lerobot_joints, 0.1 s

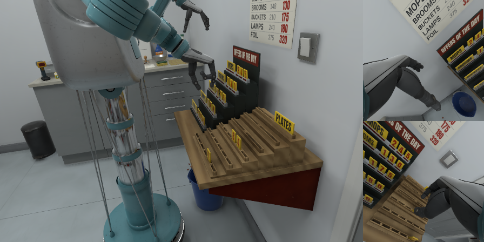R joints 46 68 -84 139 8 -74 89, 350 -253 246, 11 0 -99, 99 -8 11, 18, tips 15 24 124, 15 70 126, 6 43 74. L joints 48 46 -38 129 43 -101 53, 432 221 398, 0 0 -100, -100 0 0, 96, tips 15 12 123, 21 -106 124, 4 -106 125. Torso joints 542. Base. Camera 164 -1015 479, 11 90 -42, 98 -16 -9
{"right_j1.pos": 45.9, "right_j2.pos": 68.5, "right_j3.pos": -84.2, "right_j4.pos": 138.7, "right_j5.pos": 7.5, "right_j6.pos": -73.6, "right_j7.pos": 89.0, "right_grip.pos": 19, "right_thumb_x.pos": 15.1, "right_thumb_y.pos": 23.6, "right_thumb_z.pos": 124.5, "right_index_x.pos": 14.9, "right_index_y.pos": 70.1, "right_index_z.pos": 125.8, "right_middle_x.pos": 5.8, "right_middle_y.pos": 43.2, "right_middle_z.pos": 74.0, "left_j1.pos": 47.7, "left_j2.pos": 46.3, "left_j3.pos": -38.3, "left_j4.pos": 128.8, "left_j5.pos": 42.6, "left_j6.pos": -100.8, "left_j7.pos": 53.3, "left_grip.pos": 100, "left_thumb_x.pos": 15.2, "left_thumb_y.pos": 12.0, "left_thumb_z.pos": 123.1, "left_index_x.pos": 21.2, "left_index_y.pos": -105.7, "left_index_z.pos": 124.2, "left_middle_x.pos": 4.1, "left_middle_y.pos": -106.2, "left_middle_z.pos": 125.3, "t1.pos": 542.4, "forward.pos": 0.0, "left.pos": 0.0, "turn_left.pos": 0.0}

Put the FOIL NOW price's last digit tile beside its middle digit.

{"done": true}
